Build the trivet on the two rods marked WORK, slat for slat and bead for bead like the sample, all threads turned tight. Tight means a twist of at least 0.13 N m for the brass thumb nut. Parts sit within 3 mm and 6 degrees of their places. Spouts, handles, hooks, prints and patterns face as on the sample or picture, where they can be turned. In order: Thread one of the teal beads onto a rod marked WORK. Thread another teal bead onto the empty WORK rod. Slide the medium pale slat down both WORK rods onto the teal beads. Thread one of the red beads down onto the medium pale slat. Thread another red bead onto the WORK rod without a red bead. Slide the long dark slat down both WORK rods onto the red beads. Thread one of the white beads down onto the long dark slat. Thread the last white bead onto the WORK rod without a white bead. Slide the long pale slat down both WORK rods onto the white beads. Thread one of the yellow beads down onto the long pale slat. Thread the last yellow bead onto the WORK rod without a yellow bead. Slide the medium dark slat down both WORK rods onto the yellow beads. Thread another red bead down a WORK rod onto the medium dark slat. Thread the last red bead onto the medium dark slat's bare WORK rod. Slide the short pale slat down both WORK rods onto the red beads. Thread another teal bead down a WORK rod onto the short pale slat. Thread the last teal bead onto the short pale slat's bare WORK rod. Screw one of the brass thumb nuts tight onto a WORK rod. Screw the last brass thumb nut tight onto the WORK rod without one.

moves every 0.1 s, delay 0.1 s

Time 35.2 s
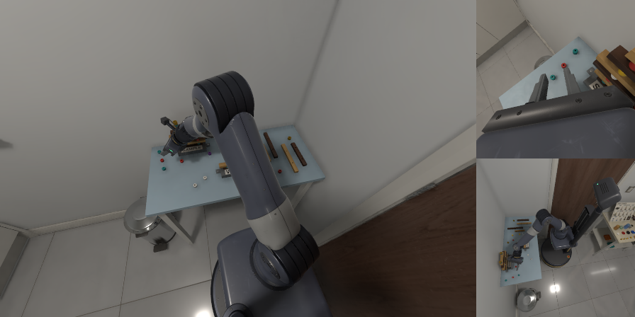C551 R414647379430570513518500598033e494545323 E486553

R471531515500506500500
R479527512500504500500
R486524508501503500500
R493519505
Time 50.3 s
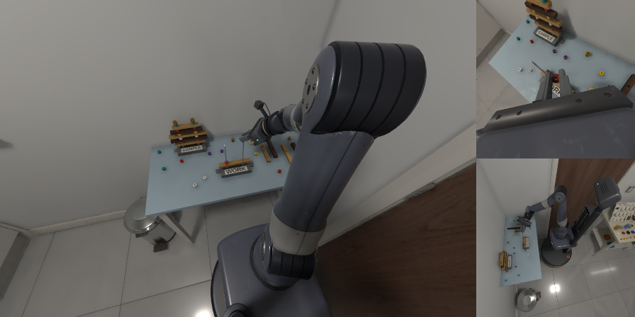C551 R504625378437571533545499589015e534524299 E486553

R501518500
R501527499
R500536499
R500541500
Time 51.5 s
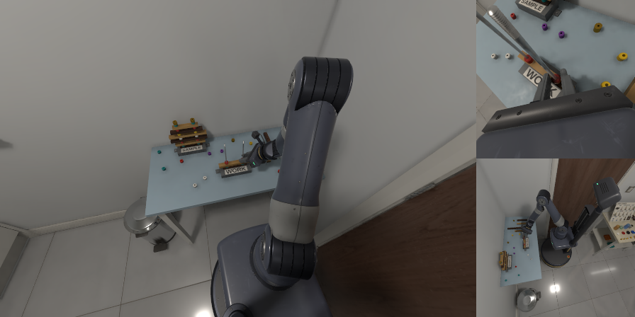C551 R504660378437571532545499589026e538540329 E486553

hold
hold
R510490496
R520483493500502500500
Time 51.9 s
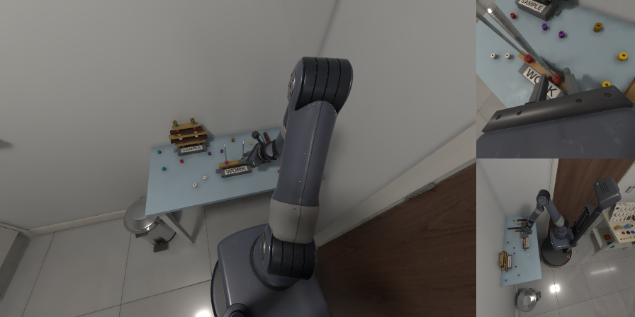C551 R504660378437571532545499589033e538540329 E486553

R530484496500507500500
R537489502500512500500
R539497509500516500500
R538503515500518500500
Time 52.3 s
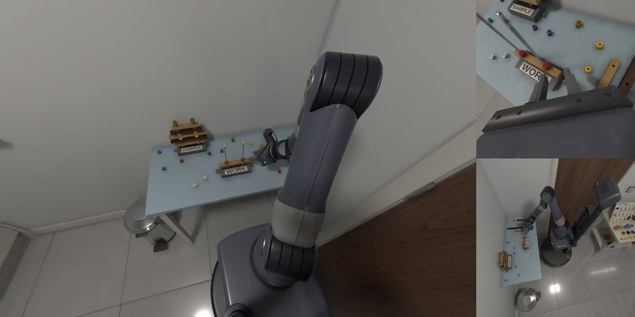C551 R518654378442570540556499583033e543536321 E486553

R534505520500519500500
R532506523500520500500
R528506526500520500500
R525505528500519499500
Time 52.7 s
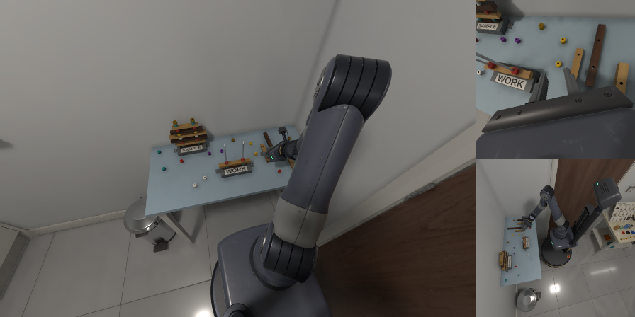C551 R534656389457570557580500560033e549538323 E486553

R521505531500519499500
R519505534500520500500
R515507535500518500500
R511509532500516500500
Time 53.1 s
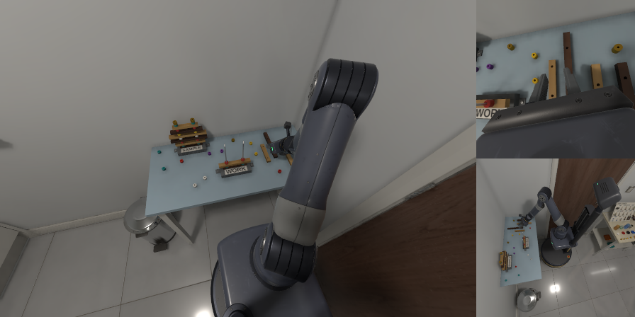C551 R543659404475571566594500535033e547542329 E486553

R508513523501512500500
R504515513501507499500
R502510505
hold
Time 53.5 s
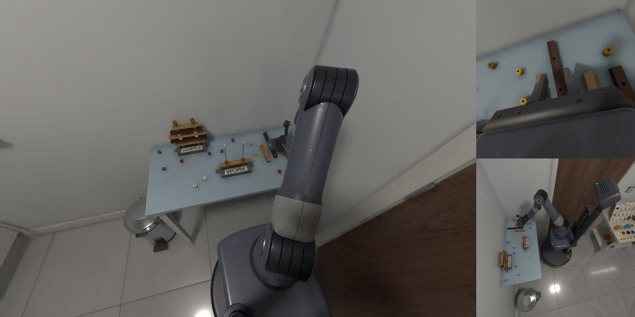C551 R545665411484570569597499524033e546547335 E486553

R500499499500500500500
hold
R500499500
hold
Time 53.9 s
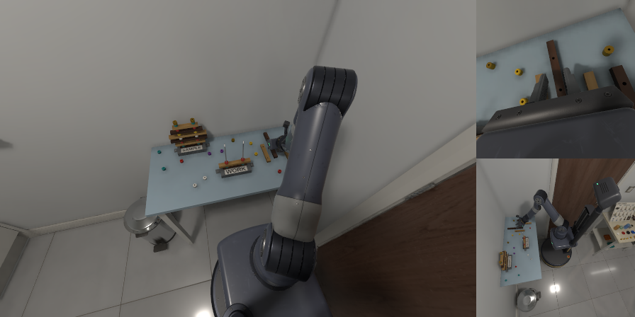C551 R545665411484570569597499524033e546547335 E486553

R500501499
R500509499
R500517500
R500519500
R500516499
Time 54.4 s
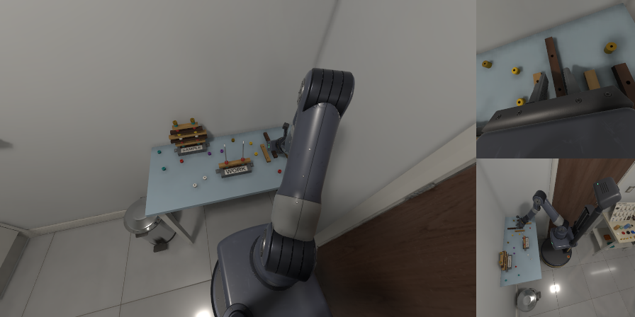C551 R545669411484570569597499523033e547550338 E486553

R500509499
hold
hold
R500500499500500500466
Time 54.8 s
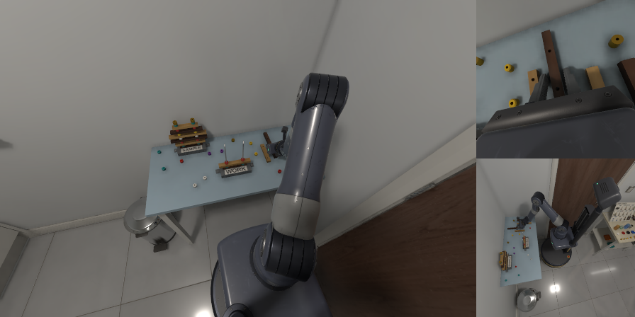C551 R545673411484570569597499524033e548553341 E486553

hold
hold
hold
hold
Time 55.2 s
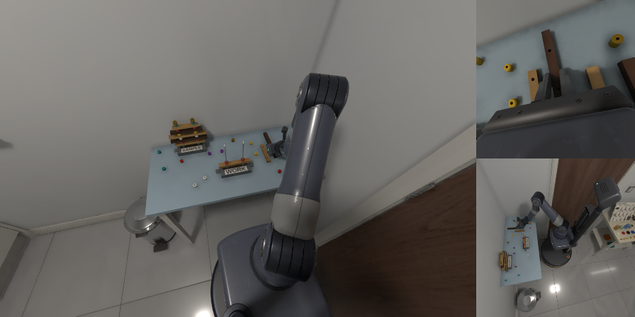C551 R545673411484570569597499524018e548554341 E486553

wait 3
R500498499
hold
R500499499
hold
hold
R498487498500497500500
R495474497500492500500
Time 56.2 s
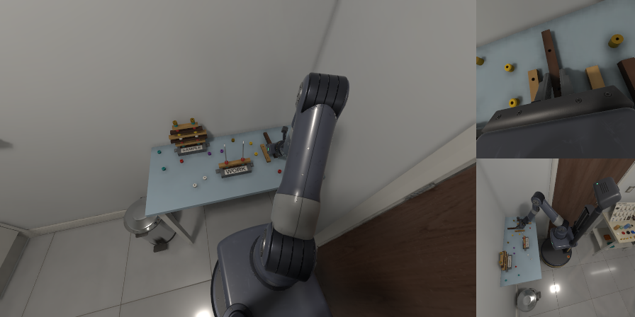C551 R545673411484570569597499524018e548553341 E486553

R491468496500487500500
R487470496500483500500
R486474495500481501500
R487477494500480501500
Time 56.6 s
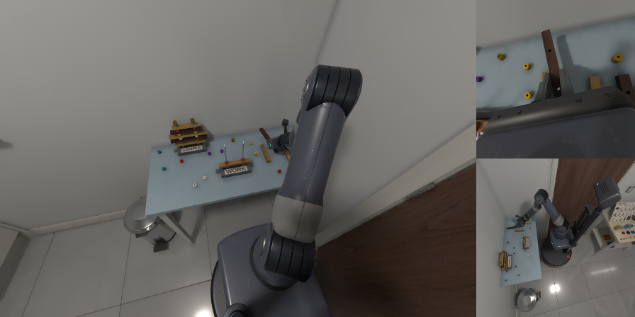C551 R540660409470570564590499544018e548544332 E486553

R486478493500480500500
R485478492500481500500
R485478491500481500500
R485478489500480500500
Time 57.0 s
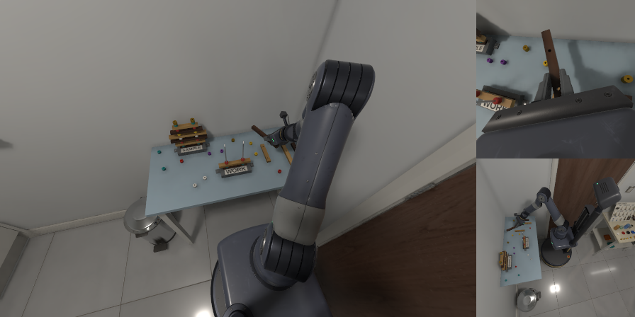C551 R535651407454571554576499565018e548541328 E486553

R484478489500480500500
R482478488500480500500
R481479487500481500500
R481478486500481501500
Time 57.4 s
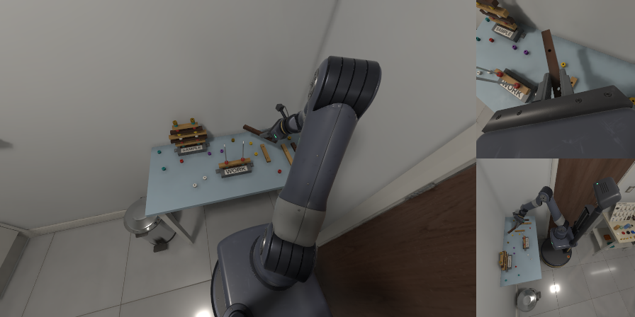C551 R527641401439571536550499587018e546538324 E486553

R480479484500481501500
R479479483500480500500
R478479481500480500500
R476480478500481501500
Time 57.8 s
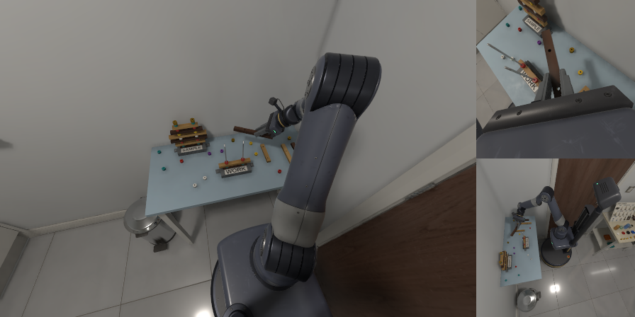C551 R518632394432571516522499597018e542536321 E486553

R474480475500481501500
R473480474500481500500
R473483473500481500500
R474488473500483501500
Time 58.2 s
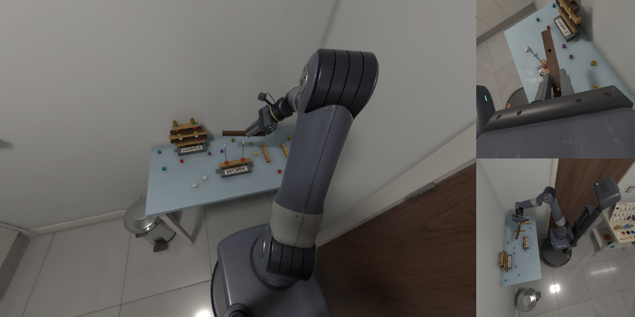C551 R508624385430571499497499600018e538533318 E486553

R481498480500488501500
R489506488500492500500
R495506494
hold
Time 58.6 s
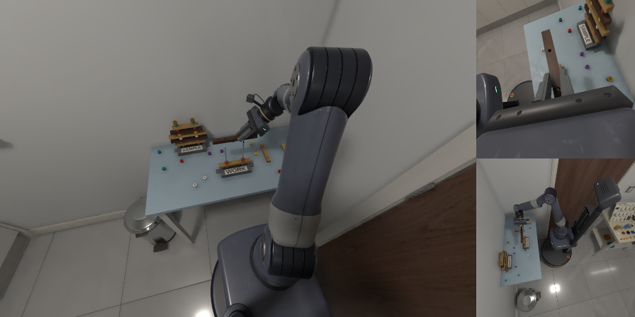C551 R499623376431571485478499597018e534532317 E486553

hold
hold
hold
R501504500
R501510500
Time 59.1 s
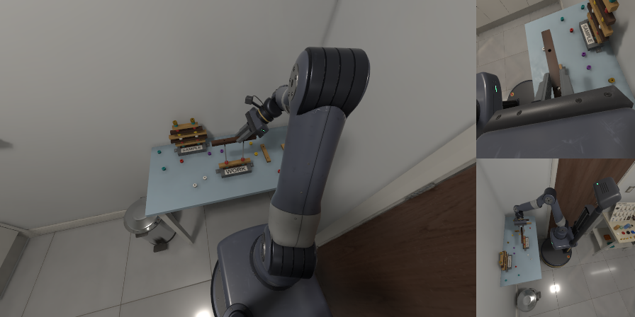C551 R499624375431571484477499597018e534532317 E486553

R500518500
R500524500
R500535499
R501543499
